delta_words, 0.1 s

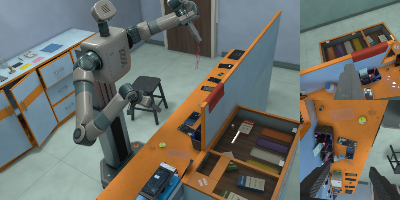R -103 938 1231, 37 79 49, -80 0 60, 90. L 203 684 1497, 46 77 -45, -72 2 -69, 0. Camera 2140, -7 58 81, 99 12 0

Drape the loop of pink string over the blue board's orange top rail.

R right 0 L right 40 up 57 near 4 tipnear 1 ccw 7 open 1
